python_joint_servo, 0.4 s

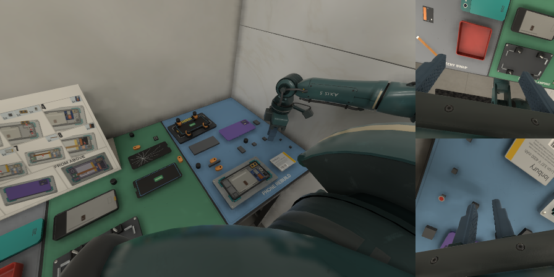R joints 72 91 -85 103 -92 78 -32, 351 -496 49, -1 1 -100, -70 71 1, 23. L joints 106 72 -78 116 -72 112 -132, 356 326 273, 0 0 -100, 0 -100 0, 110. Torso joints 404. Base. Head -32 45. Camera 98 -43 483, 60 -37 -71, -53 -85 0
right.servo_j([1.252, 1.590, -1.481, 1.799, -1.609, 1.359, -0.565])
right.gripper.move(0.023)
left.servo_j([1.850, 1.262, -1.357, 2.032, -1.263, 1.956, -2.302])
left.gripper.move(0.110)
torso.move(0.404)
base.move(0.000, 0.000, 0.000)
head.move(-0.555, 0.784)

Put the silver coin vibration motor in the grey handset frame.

right.servo_j([1.240, 1.493, -1.457, 1.518, -1.583, 1.360, -1.124])
head.move(-0.552, 0.784)
